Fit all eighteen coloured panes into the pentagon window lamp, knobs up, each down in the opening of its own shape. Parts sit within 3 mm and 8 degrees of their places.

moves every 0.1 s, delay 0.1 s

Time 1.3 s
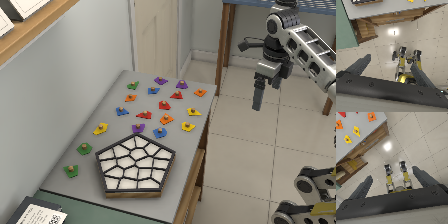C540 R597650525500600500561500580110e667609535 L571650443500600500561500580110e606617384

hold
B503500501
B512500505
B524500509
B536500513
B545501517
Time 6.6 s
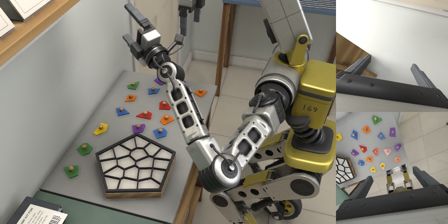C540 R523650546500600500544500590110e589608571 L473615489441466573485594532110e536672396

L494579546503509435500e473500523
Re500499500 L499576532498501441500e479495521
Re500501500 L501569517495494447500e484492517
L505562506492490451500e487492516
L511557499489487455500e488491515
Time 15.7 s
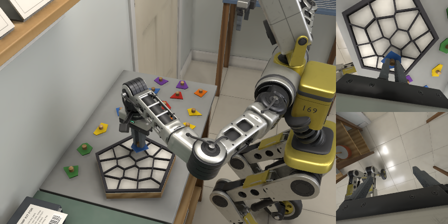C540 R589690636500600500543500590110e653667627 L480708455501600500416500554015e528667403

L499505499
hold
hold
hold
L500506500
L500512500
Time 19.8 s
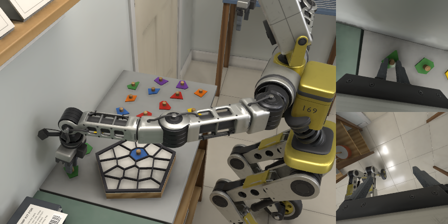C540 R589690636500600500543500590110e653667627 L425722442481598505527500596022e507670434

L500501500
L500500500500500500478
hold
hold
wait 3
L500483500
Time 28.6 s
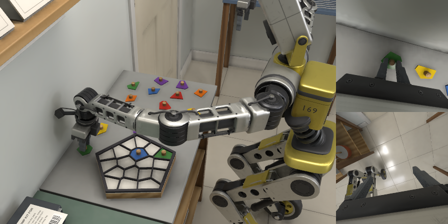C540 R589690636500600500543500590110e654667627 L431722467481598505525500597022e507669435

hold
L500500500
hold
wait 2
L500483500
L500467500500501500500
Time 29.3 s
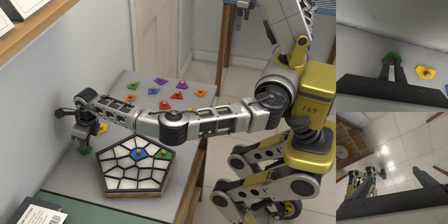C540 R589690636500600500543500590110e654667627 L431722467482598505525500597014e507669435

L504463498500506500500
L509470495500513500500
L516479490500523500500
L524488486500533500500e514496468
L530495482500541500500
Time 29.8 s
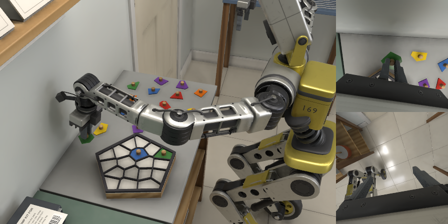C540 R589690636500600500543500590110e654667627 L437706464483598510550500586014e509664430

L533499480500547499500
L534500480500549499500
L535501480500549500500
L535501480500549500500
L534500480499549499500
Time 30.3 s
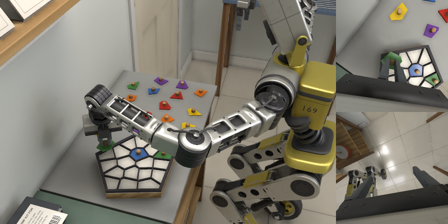C540 R589690636500600500543500590110e653667627 L453705454495598519597501524014e519666412

L531500482499544499500e513501485
L526502485500538500500e512500487
L519508489500528500500
L512514493500517499500
L506511496500508499500
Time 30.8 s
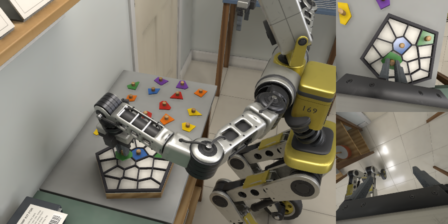C540 R589690636500600500543500590110e653667627 L469707446510598517586500448014e526668404

L502505499
hold
L499500500
hold
hold
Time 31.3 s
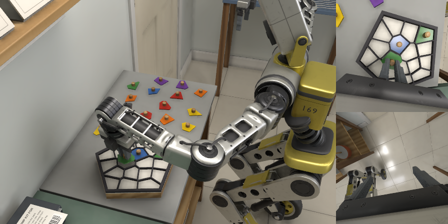C540 R589690636500600500543500590110e653667627 L470709445511598516583500445014e527669403

L500506500
L499512499
L499513499
L500511499
L500506500
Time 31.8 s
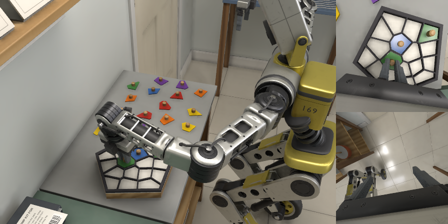C540 R589690636500600500543500590110e653667627 L470714445511598516583500445014e527669403

hold
hold
hold
L500500500500500501510
hold
L500500500500500500500
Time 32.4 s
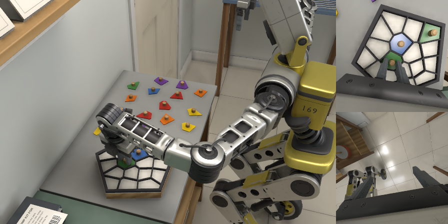C540 R589690636500600500543500590110e653667627 L470715445510598516583500445024e527670403

hold
L500495500
L500486500
L500482503499497500510
L501484510499493501500
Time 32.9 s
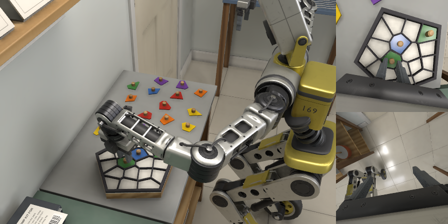C540 R589690636500600500543500590110e653667627 L470711445511598516584500445024e527669403

L503490521498485501500
L505496532497476501500
L506500542495468501500
L507500550494462501500e485491518
L508500554494458501500
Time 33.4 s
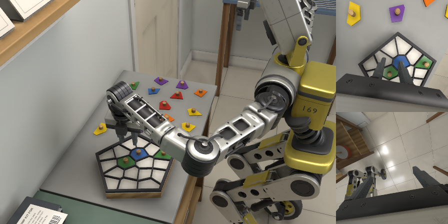C540 R589690636500600500543500590110e653667627 L472708461502599512599499485034e524668406

L508500555494457500500
L508505552495460498500
L507513546496464498500
L505518536497471498500
L503519525498480498500
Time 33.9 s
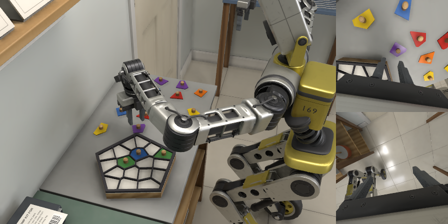C540 R589690636500600500543500590110e653667627 L476711489499600501584500554034e512664424

L502515513499489499500
L501508505
L500503501
L500501500
hold
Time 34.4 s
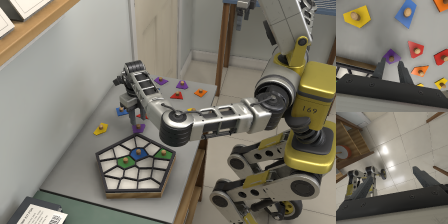C540 R589690636500600500543500590110e653667627 L476717494500600499575500566034e509665430

hold
hold
L500506499
L500513499500500500492
L500514499
L500512500500500500495
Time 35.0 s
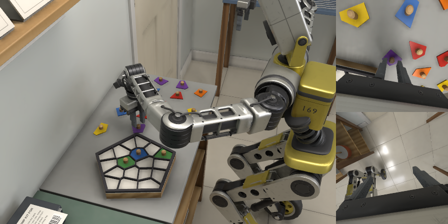C540 R589690636500600500543500590110e653667627 L476720494500600499575500566026e509667430

L500507500
L500503500
Le500498500
L500500500501500500478
hold
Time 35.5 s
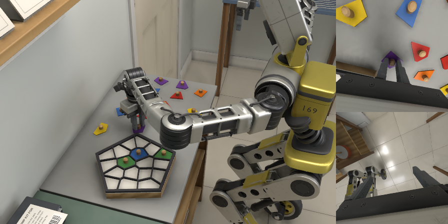C540 R589690636500600500543500590110e653667627 L476723494500600500575500566015e509668430

hold
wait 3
L500487500
L500473500
L500465500
L500466499
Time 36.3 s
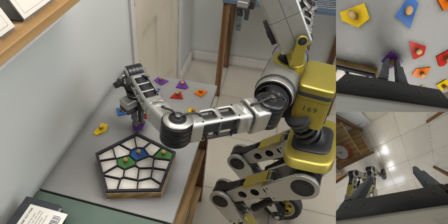C540 R589690636500600500543500590110e654667627 L476717494500600501575500566015e509666429

L501478497499506500500e502489499
L503492494499513500500
L505496488500524500500
L507494482500535500500
L509495478500544500500
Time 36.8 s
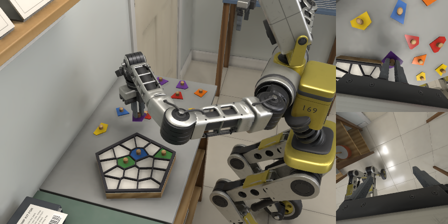C540 R589690636500600500543500590110e654667627 L477707491500600500587500549015e511662427

L509498476500549500500
L510500474499551500500e512503478
L510501474499552500500e514502477
L510500475500552499500e514502479
L510500474499552499500
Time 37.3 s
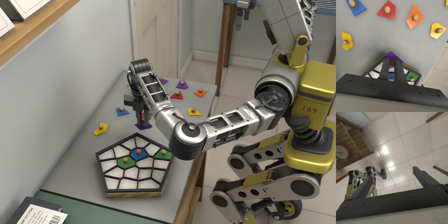C540 R589690636500600500543500590110e654667627 L482705479499600500595501470015e517664415

L510500474499552500500
L510500475500551500500
L509500477500546500500
L508502480500540500500
L505508486500529500500
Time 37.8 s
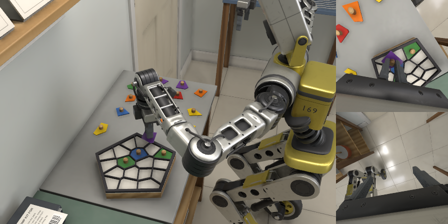C540 R589690636500600500543500590110e654667627 L488706464500600500522500402015e526667404

L503513492500518500500
L502511496500509500500
L501505498
hold
hold
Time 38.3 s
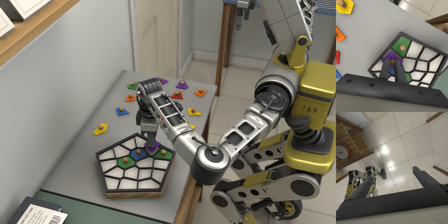C540 R589690636500600500543500590110e654667627 L490710459499600500490500400015e530669400

hold
L500506501
L500512501
L500513500
L500510500
L500506500
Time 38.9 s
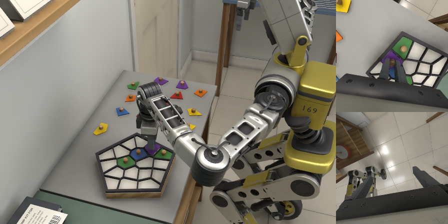C540 R589690636500600500543500590110e654667627 L490714459500600500490500400015e530670400

hold
hold
L500500500500500500510
hold
hold
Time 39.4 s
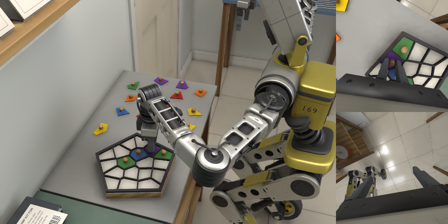C540 R589690636500600500543500590110e654667627 L490715459500600500490500400025e530670400

hold
L500495500
L500486500
L500481504500500500509
L502483510
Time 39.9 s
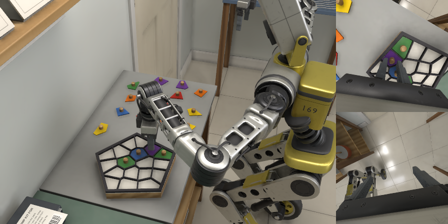C540 R589690636500600500543500590110e654667627 L490711460499600500490500400026e530670400

L505489519e489493511
L508496530e484491517
L511502540
L513506548
L514509552
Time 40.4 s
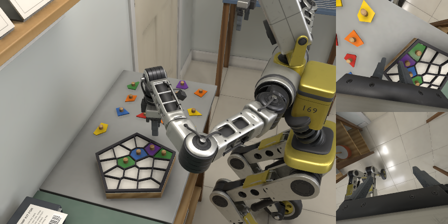C540 R589690636500600500543500590110e654667627 L494708475500600500491500400034e523666408

L514510553
L513510549e479496539
L511510544e483496537
L509509534
L506510523
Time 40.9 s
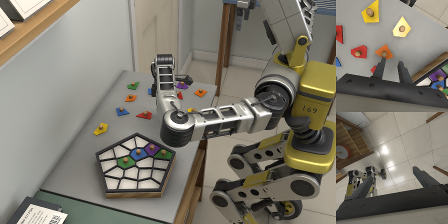C540 R589690636500600500543500590110e653667627 L501714502500600500490500400034e510664429

L503508513
L501505505
hold
hold
L500500500
hold
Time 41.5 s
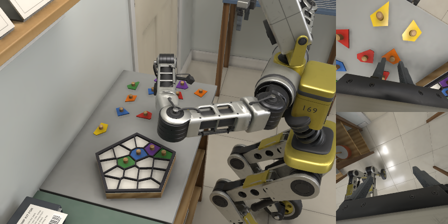C540 R589690636500600500543500590110e654667627 L502717507500600500491500400034e507665435

hold
L500507500
L499513499500500500492
L499514499
L500511500500500500496
L501507500
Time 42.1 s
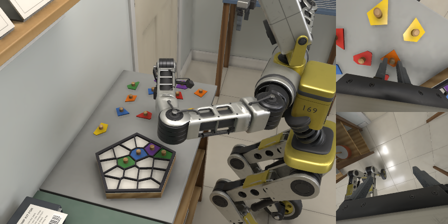C540 R589690636500600500543500590110e654667627 L502721506500600500490500400026e507667434

L500503500
hold
hold
L500500500500500500478
hold
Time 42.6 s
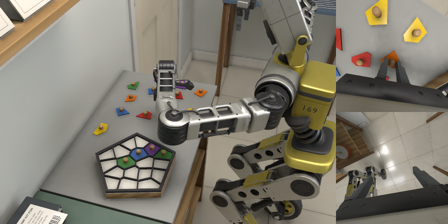C540 R589690636500600500543500590110e654667627 L502723506500600500490500400015e507668434

hold
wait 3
L500483500
L499467499500499500500
L497464495500494500500
L493470490500487499500e504485494
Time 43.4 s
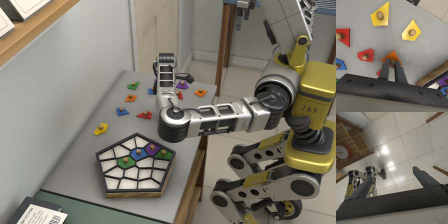C540 R589690636500600500543500590110e654667627 L501714506500600500492500400015e508666434

L486479481500476499500
L479488472499466500500
L474495464500458500500
L471498461500452500500
L470500459499450500500e513501475
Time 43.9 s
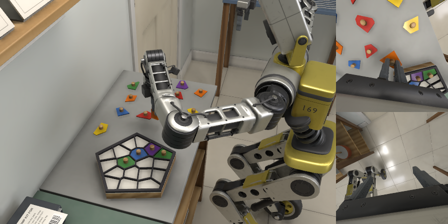C540 R589690636500600500543500590110e654667627 L491705492500600501550500414015e512662425

L470501459499450500500e513499478
L470500459500449501500
L470500459500449500500
L470500459499450500500
L470500459499450500500
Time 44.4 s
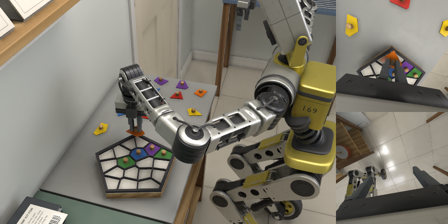C540 R589690636500600500543500590110e653667627 L475706469500600500600500493015e518664414

L470500460500449500500
L471500460500450500500e502499497
L474500464499455501500e501496499
L477501469499462501500
L483508478500472500500
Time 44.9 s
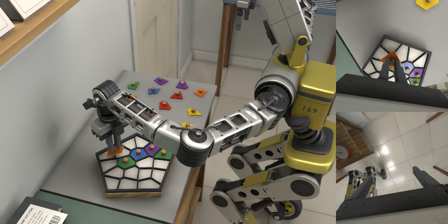C540 R589690636500600500543500590110e654667627 L460706447500600500567500574015e520664411

L490514486500483500500
L495511493499492501500
hold
L500501500500500500500
hold
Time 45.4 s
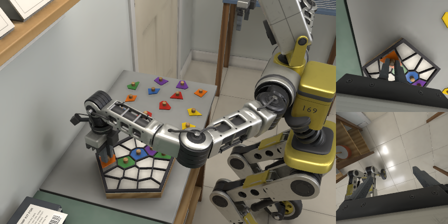C540 R589690636500600500543500590110e654667627 L456710442500600500548500588015e520665411

hold
hold
L501506501
L501512501
L500513500
L500510500
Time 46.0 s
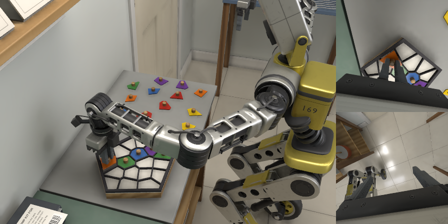C540 R589690636500600500543500590110e653667627 L456712442500600500548500588015e520666411

L500506500
L500502500
hold
hold
L500500500500500500510
hold
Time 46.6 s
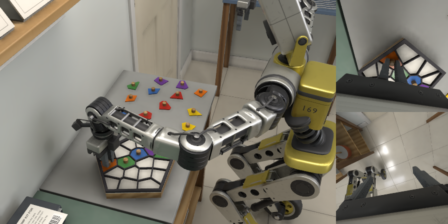C540 R589690636500600500543500590110e653667627 L456715442500600500548500588015e520667411

hold
hold
L500495500
L500486500
L502481503500500500509
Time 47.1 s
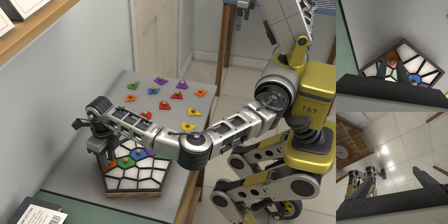C540 R589690636500600500543500590110e653667627 L456714442500600500548500588025e520667411

L506483510
L514489520
L522496531
L531499539e501497499
L538500545e500495501
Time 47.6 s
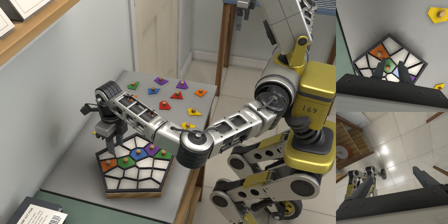C540 R589690636500600500543500590110e653667627 L462708451500600500548500588034e520665411

L543500546
L546500545
L549502543
L552507541
L554510537
